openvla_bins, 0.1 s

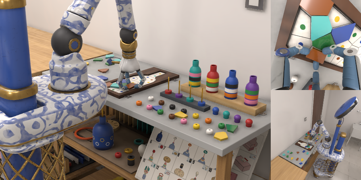R -23 -12 1929, 2 88 47, 73 -33 60, 38, tips 0 -26 133, 24 14 133, -23 14 133. Base. Camera 708, 0 -93 -36

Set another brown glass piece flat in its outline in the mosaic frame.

128 128 128 128 128 128 71 128 127 128 129 128 128 127 128 128 128 128 128
